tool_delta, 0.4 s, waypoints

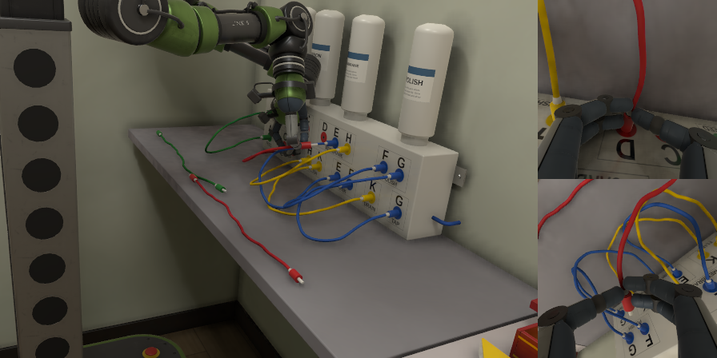R 84 287 1006, 24 96 15, 13 -18 97, 2, tips 0 -12 129, 12 4 131, -12 11 131. L 80 398 1321, 9 99 6, -54 0 84, 2, tips 0 13 128, 12 -2 130, -12 -10 131. Base. Camera 436, 3 34 94, 100 -9 0

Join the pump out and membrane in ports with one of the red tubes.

R498502502502501500498t500505497i500495497m500496498 L502500499501498494498t500489493i500510494m500511494 B500500500
